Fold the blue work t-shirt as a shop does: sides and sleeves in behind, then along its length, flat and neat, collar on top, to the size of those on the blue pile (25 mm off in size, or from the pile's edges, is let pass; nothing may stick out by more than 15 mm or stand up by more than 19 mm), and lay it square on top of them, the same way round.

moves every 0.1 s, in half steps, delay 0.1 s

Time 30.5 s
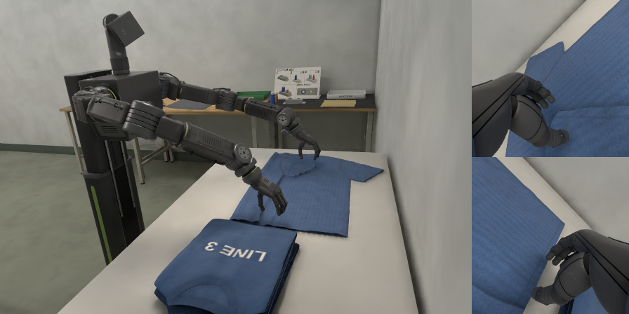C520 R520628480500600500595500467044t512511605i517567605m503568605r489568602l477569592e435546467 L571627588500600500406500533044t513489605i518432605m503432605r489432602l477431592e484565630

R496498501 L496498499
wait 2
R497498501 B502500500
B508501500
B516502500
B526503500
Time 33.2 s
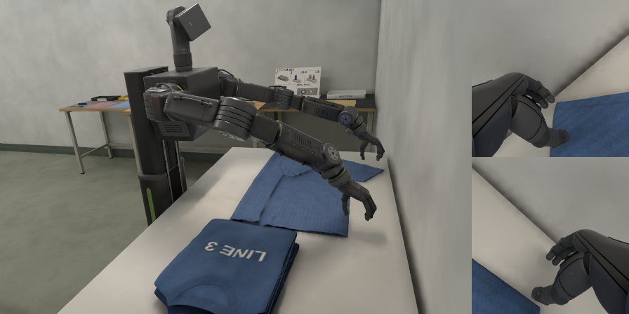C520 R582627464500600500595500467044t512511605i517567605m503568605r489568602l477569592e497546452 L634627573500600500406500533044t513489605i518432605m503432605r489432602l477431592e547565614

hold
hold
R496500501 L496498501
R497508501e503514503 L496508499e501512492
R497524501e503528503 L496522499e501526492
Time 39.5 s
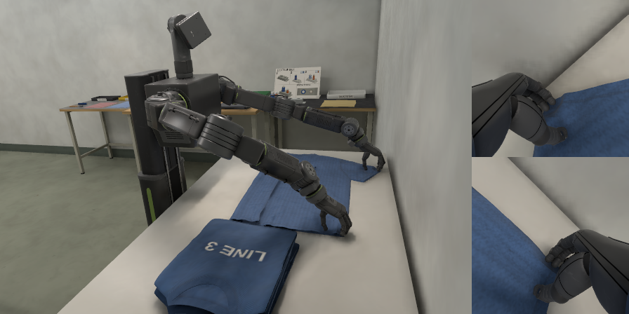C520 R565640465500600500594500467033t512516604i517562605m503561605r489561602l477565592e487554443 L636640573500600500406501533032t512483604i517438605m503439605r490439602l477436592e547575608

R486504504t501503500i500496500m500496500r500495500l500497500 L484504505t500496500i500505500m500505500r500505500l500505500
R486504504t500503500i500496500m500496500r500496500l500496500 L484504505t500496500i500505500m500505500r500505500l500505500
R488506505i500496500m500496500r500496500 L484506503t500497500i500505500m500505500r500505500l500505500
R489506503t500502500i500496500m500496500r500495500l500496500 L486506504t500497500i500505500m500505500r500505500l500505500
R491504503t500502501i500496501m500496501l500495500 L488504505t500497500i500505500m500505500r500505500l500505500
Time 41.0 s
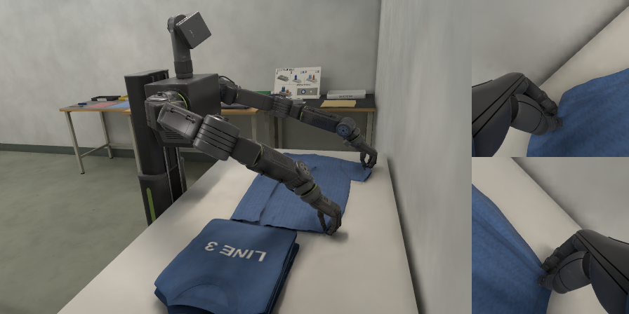C520 R562639466500600500595500467002t512529606i518543606m503544606r489539602l476542592e485554442 L632639574500600499406501533000t513470605i518458606m503460606r489461602l477460592e546575614

R496506499t501518494i499491497m501495497 Lt502477490i499513494m501507496
Rt503530488i498486494m501493496 Lt504466482i497519491m501510494
Rt505538480i498481490m501490494 Lt505464480i498521489m502511494
L497504501t506464480
hold
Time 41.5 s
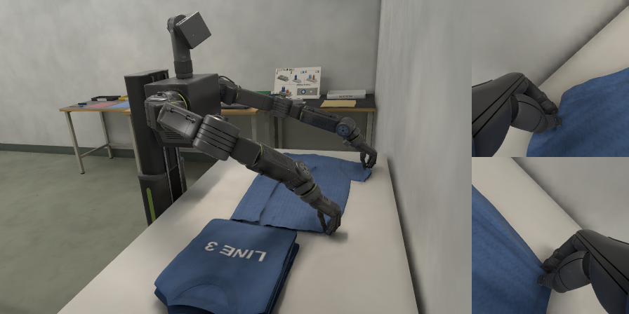C520 R562640466500600500595500467001t513529605i518542605m504544606r489538602l477540591e485554441 L632640574500600500406500533000t512468605i518458605m503461606r489462602l477460592e546575615

Lm502510494
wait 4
R498502499500502500500 L496492501
R498498499 L496480501502500501500
R498494499 L494466500
R496490501 L491456501
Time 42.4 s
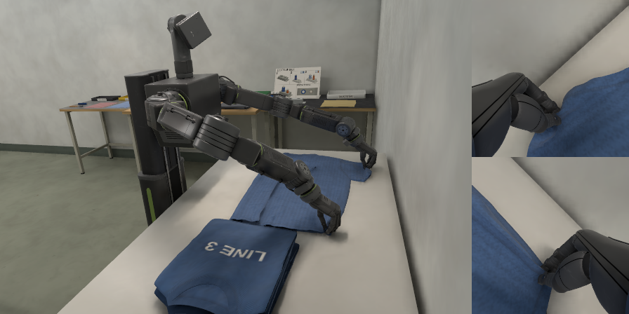C520 R562639466500600500594500467001t513530605i517542606m504544606r489538602l477540591e485554441 L632639574500600500406500533000t512467605i518458606m503461606r489462602l477460592e546575615

R494486500 L486448504
R493484502 L479444506
R493482502 L474442508
R491482501 L469442511
R491482503 L462442513
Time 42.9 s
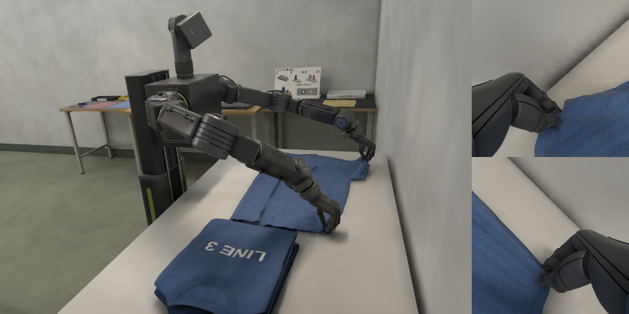C520 R562637467500600500594500467001t513530605i517542606m504544606r489538602l477540591e484553441 L630630575500600501406500533000t512466605i518458606m503461606r489462602l477460592e545571623

R488482505 L455442515
R486482504 L449442515
R484482505 L444444518
R484484505 L439448520
R482484505 L432454522e472472562
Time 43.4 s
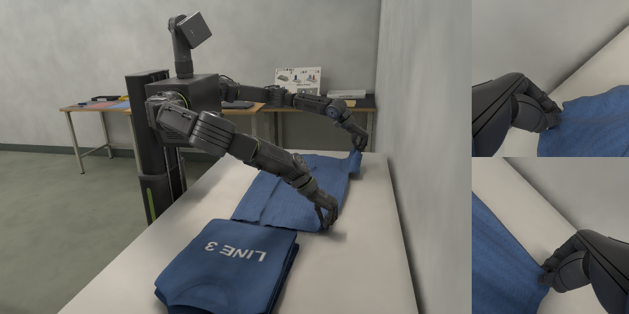C520 R560634467500600500594500467001t513530605i517542606m504544606r489538602l477540591e482551439 L622619578500600500406500533000t512466605i518458606m503461606r489462602l477460592e542566634

R481486507499500502500 L428460523
R481488507 L425464524
R479490506 L424470526
R480492504 L424474526
R482492505 L425480524
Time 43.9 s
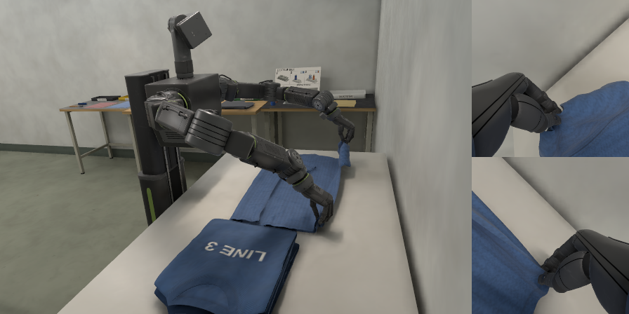C520 R556631469499600500594500466001t513530605i517542606m504544606r489538602l477540591e481549438 L609611583501600500406501533000t512466605i518458606m503461606r489462602l477460592e536562647

R481494507 L428486523
R482494505 L433490520
R484496505 L437494520
R484498503 L441498519
R486498504 L448500517
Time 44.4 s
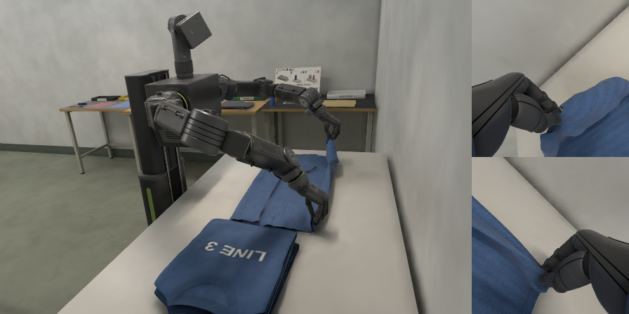C520 R553630470499600500594501466001t513530605i517542606m504544606r489538602l477540591e478549437 L594608588500600500406500533000t512466605i518458606m503461606r489462602l477460592e527559658

L463500511
hold
hold
hold
hold
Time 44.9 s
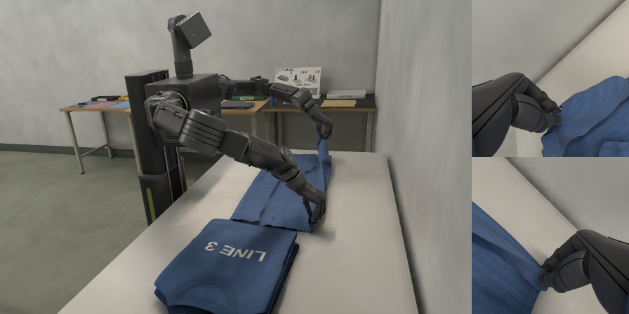C520 R552630470499600500594501466001t513530605i517542606m504544606r489538602l477540591e478549436 L589608589500600500406500533000t512466605i518458606m503461606r489462602l477460592e524558660

hold
hold
L500500500
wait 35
R493496502501500498500 L487494502
R491494503 L477492505
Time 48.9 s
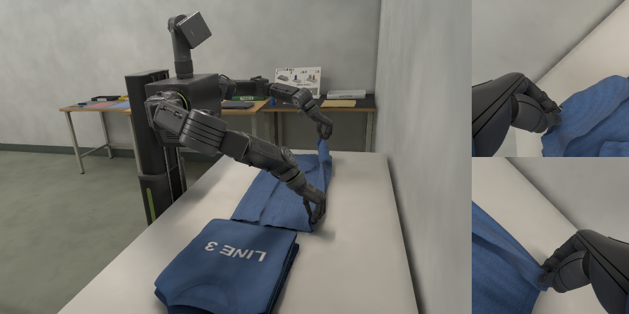C520 R552630470499600500594501466001t513530605i517542606m504544606r489538602l477540591e478549436 L589608590500600500406500533000t512466605i518458606m503461606r489462602l477460592e524558660

R487494502 L463496509
R486496504499498497500 L456500513
R485500501 L448508517
R484502503 L444512518
R484504503500500500500 L441518519
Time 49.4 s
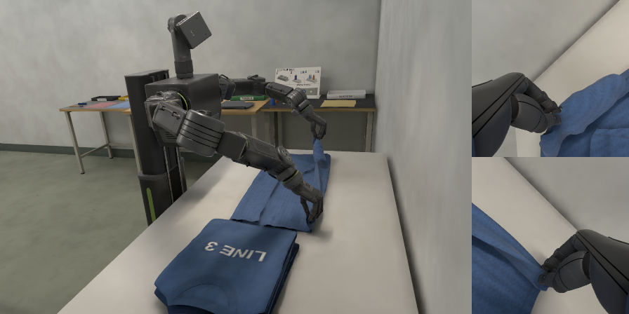C520 R549630471501600499594499467001t513530605i517542606m504544606r489538602l477540591e476549435 L581609592500600500406500533000t512466605i518458606m503461606r489462602l477460592e519556664

R484504505 L439522518
R484504505 L439526520
R484506505 L439532520
R484508505 L441536521
R484508503 L444540518
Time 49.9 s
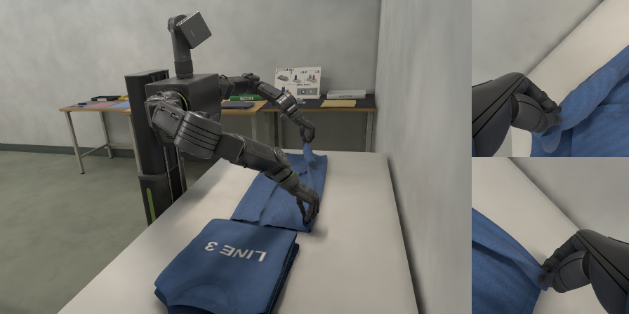C520 R547631472501600499594499467001t513530605i517542606m504544606r489538602l477540591e475550435 L571613596500600500406500533000t512466605i518458606m503461606r489462602l477460592e513554668

R486510504 L449544515
R489510503 L453546514
R489510503 L460546512
R491510503 L467548512
R491510501 L472548508
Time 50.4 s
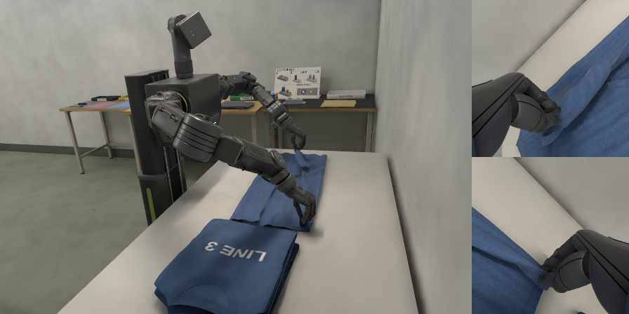C520 R545633472501600500594499467001t513530605i517542606m504544606r489538602l477540591e475551435 L562622599500600500406500533000t512466605i518458606m503461606r489462602l477460592e509553671

R493510502 L477546507
R494510500 L484542505
R496510501 L486540504
L491534501
R498506499 L494530500
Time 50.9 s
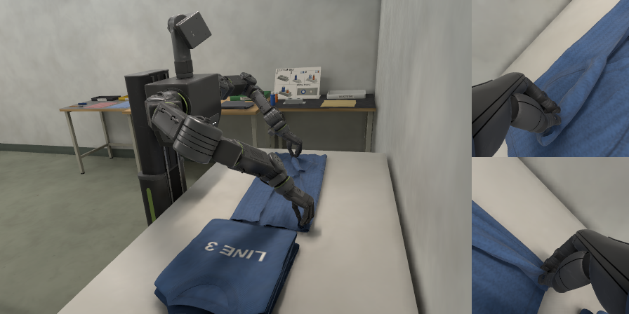C520 R544635473500600500594499467001t513530605i517542606m504544606r489538602l477540591e474553435 L558632600500600500406500533000t512466605i518458606m503461606r489462602l477460592e509555671

L496520499
R498502499
hold
L497500501
hold
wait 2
